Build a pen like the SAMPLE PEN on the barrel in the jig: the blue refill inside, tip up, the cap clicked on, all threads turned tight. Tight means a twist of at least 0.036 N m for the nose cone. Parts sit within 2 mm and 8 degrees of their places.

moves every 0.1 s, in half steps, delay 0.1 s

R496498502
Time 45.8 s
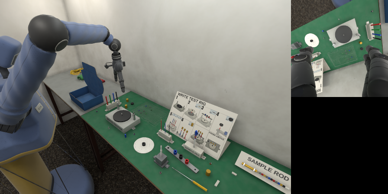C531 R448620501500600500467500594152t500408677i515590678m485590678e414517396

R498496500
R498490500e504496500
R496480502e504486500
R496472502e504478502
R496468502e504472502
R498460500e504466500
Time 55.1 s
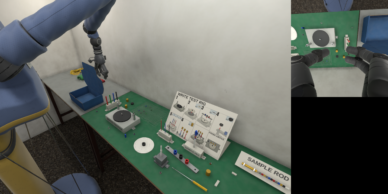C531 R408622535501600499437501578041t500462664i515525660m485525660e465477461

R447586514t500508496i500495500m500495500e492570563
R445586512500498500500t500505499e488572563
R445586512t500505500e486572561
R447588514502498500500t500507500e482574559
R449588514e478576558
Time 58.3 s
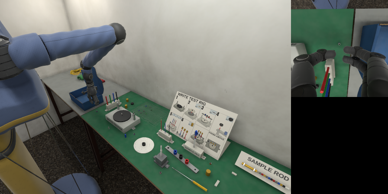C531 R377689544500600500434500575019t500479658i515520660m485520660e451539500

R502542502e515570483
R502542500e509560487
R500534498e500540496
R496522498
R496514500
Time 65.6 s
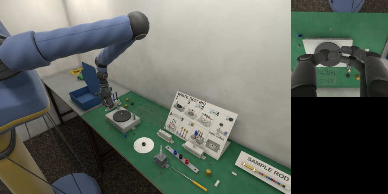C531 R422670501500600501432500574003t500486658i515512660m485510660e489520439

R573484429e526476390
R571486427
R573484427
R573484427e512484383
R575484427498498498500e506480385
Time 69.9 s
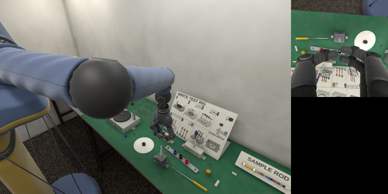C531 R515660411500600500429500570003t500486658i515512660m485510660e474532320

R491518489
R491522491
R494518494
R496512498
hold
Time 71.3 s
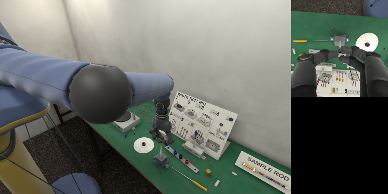C531 R513666409500600500429500570003t500486658i515512660m485510660e474534319

R496518502
R496518502e502520502
R498514500e500522498
R498510500
R496508500
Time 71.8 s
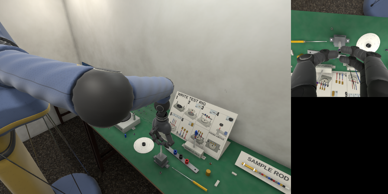C531 R513671409500600500429500570003t500486658i515512660m485510660e475537320

R496506500
R498504500
R498502500
R496502500
R496502500
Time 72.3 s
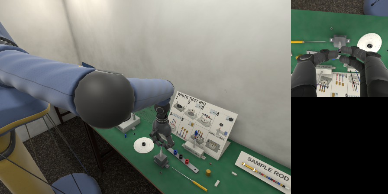C531 R513673409500600500429500570003t500486658i515512660m485510660e475538320

hold
hold
hold
R496508500
R498520500
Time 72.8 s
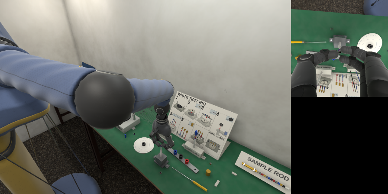C531 R513674409500600500429500570003t500486658i515512660m485510660e475539321

R498528502
R496528502
R496520500
R498508500
R498502498
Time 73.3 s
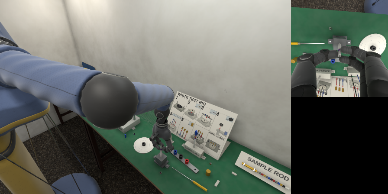C531 R513681409500600500429500570003t500486658i515512660m485510660e476541323

Rt500499500i500501500m500501500
Rt500497500i500503500m500503500
Rt500496500i500504500m500504500
Rt500495500i500505500m500505500
Ri500505500m500507500
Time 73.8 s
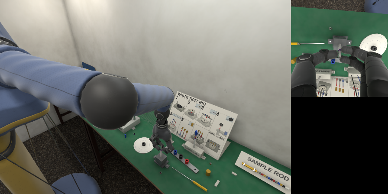C531 R513682409500600500429500570008t500483658i515514660m485513660e476541323

hold
hold
hold
hold
hold
R496484502t500499500i500501500m500501500
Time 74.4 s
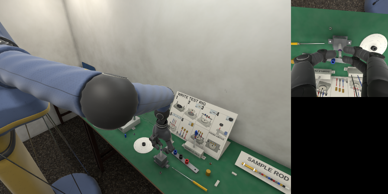C531 R513682409500600500429500570016t500480658i515519660m485519660e476541323

R496470502
R496452500
R500440500e491482487
R510442501e495482492
R524454498e500488500
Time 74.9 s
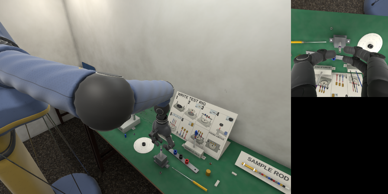C531 R514671409501600500429500570018t500479658i515519660m485520660e474537319

R550464497500502502500e507488510
R574470495
R588480494
R594488492498502498500
R598490491
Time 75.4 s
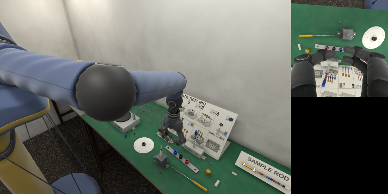C531 R533664408499600501430499571018t500479658i515520660m485520660e478535325

R596494491
R596498491e530496558
R594504492500502498500
R594512494
R590526492
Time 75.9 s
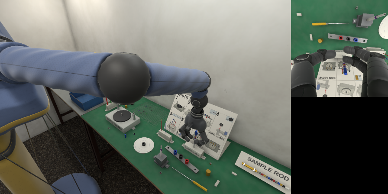C531 R557664405499600500430499572018t500479658i515520660m485520660e484534337

R584540492
R576554493500502496500
R560568494
R544578495498502496500
R526578496e513562569
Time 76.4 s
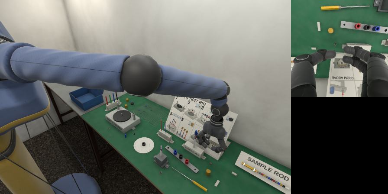C531 R581680403498600500431499573018t500479658i515520660m485520660e492546362

R514572499e506556556
R504560498e503554542
R498546500e498544532
R494530498
R496516500
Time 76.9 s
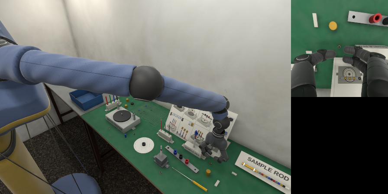C531 R585697403499600500432500573018t500479658i515520660m485520660e493556370

R496506500
hold
hold
hold
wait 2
R496494500
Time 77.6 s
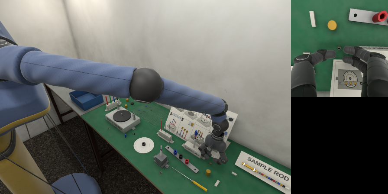C531 R585699403500600500432500573018t500479658i515520660m485520660e493557370

hold
hold
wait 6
R498506500
R500518502
R500530504
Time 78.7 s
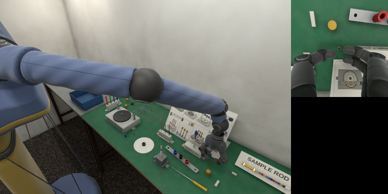C531 R585700403500600500432500573018t500479658i515520660m485520660e493559372

R500534502
R498528500
R494520500
R492518503m500501501
R492516505498500496500i500503501
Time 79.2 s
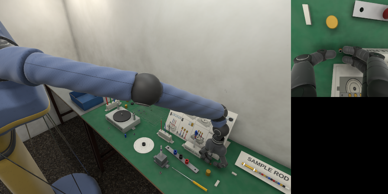C531 R586707403499600501432498573016t500479658i515517659m485519659e493564376

R492514507i500504501
hold
Ri500505502
Rm500502501
Ri500506502
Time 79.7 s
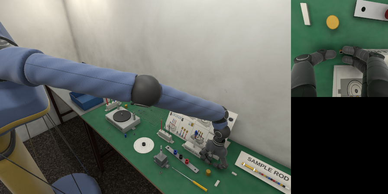C531 R586708403497600503432496573016t500479658i515517659m485519660e493566377

Ri500506502
R491508509i500507502
hold
Ri500507503
Ri500507503
Ri500508503
R491502509
R489496511
R487494513i500508502
R483496517
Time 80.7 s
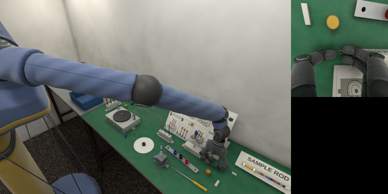C531 R586708403498600502432497573017t500479658i515517660m485519660e493565376

R483500517
R485504515i500511503m500504501
Ri500512503
Rt500504500i500502502m500498500
Rt500505500i500498501m500496500
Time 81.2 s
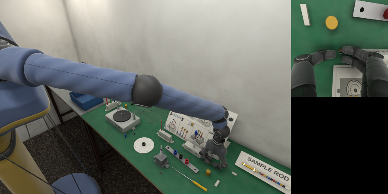C531 R586708403498600502432497573014t500480658i515515659m485517660e493565376

R487506513t500505500i500497501m500496500
Rt500505500i500497501m500496501
Rt500504500i500497501m500497501
Rt500504500i500497501m500497501
Rt500504500m500497501
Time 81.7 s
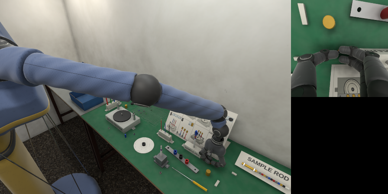C531 R585707404498600503432497573000t500486659i515507659m485509659e493565376

Rt500504500
Rt500500499i500502501m500501500
R492506505
Rt500500499i500501501m500499500
Rt500501500m500500501
R492502505
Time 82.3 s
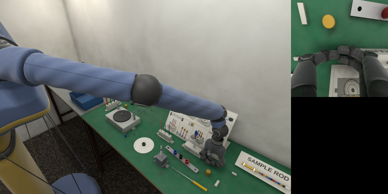C531 R585708404498600502432497573000t500488658i515504658m485506659e493565376

R492500505
R492496505
R492492505
R494484504
R494476502
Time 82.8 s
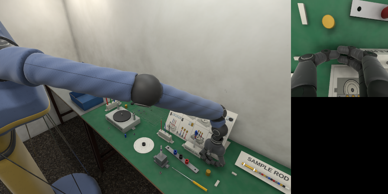C531 R585707404499600501432498573000t500489658i515503659m485505659e493564375

R494476500
R496482500
R496490500
hold
hold
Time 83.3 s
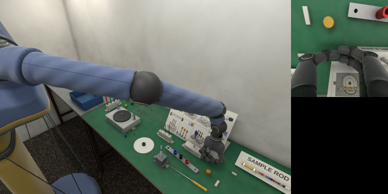C531 R585704405500600500432500573000t500489658i515505659m485506660e493561372

hold
R498488498
R500482496t500498500i500504501m500504500
R500480496500506500500t500493501i500510501m500509501
R500480496500514500500t500490500i500513500m500513500
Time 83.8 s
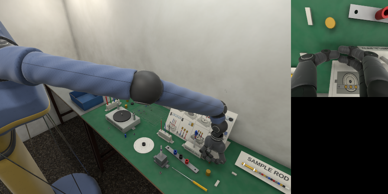C531 R585701404500600500433500574000t500487658i515508660m485509660e493559371

R500482496500526500500t500492500i500511500
R500484496500540500500
R500490496500558500500
R498494496500572500500e499526520
R496496496500580500500
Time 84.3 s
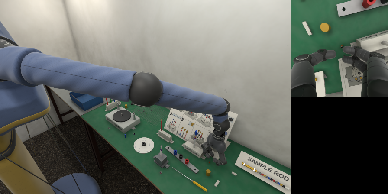C531 R586699403500600500473500596018t500479658i515519660m485519660e493561370

R496496496500586500500
R496498494498592500500
R494498494498596500500
R492496497500596498500
R492496497500594498500e497526508
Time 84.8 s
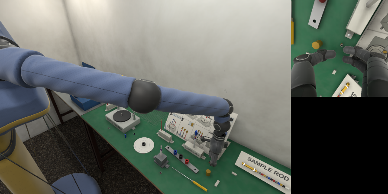C531 R586699402500600500557500582018t500479658i515519660m485519660e491567367

R492496495500592500500e499524518
R494496498500590500500
R492496499500584500500
R492496499500578500500
R492496497500564500500
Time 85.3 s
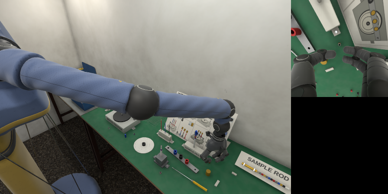C531 R585698401500600500598500520018t500479658i515519660m485519660e490571366

R492496501500548498500
R494496500500530500500
R494496500500518500500
hold
hold
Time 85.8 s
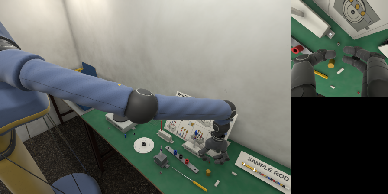C531 R585699401500600500599500486018t500479658i515519660m485519660e489574364

hold
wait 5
R494506506
R493518511
R493530511
R493534509
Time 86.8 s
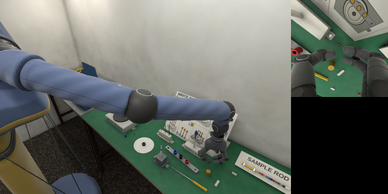C531 R584702402500600500599500486018t500479658i515519660m485519660e489576367

R492530505
R494520502
R496510498
R496506498
R494504500
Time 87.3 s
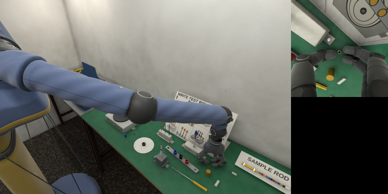C531 R584709403500600500599500486017t500479658i515519659m485519660e488580370

Ri500501501m500501501
R494502500
Rt500499501
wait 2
Ri500501502
Ri500502502m500502502
Rt500499502
hold
Rt500504501i500497501m500497501
Rt500505500i500496500m500496500
Ri500495500m500495500
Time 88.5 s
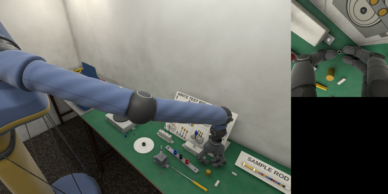C531 R584709403500600500599500486015t500481659i515518660m485518660e488580370

Rt500504500i500495500m500495500
Ri500496500m500495500
Rt500503501i500496501m500496501
Rt500503501i500496501m500496501
Rt500498501i500501501m500496501
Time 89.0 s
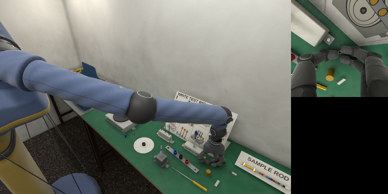C531 R584709403500600500599500486004t500486658i515512659m485512659e488580370

Rt500499500i500500501m500501500
Ri500500499m500501500
Rm500502500
hold
Ri500500501
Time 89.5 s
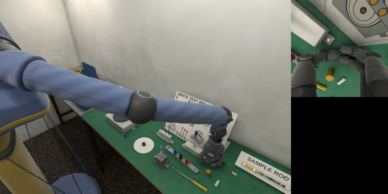C531 R584709403500600500599500486002t500486658i515512659m485510659e488580370

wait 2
R494500500
R494498500
R494494500
R494488500
R494482500t500501500
R494476500i500499500e507490516
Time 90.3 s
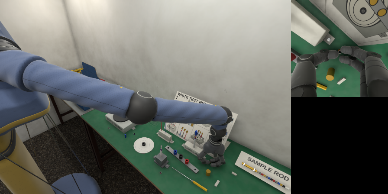C531 R584708403500600500599500486004t500485658i515512660m485510660e488579369

R494476498
R496480500
R496490500
R496494502
hold
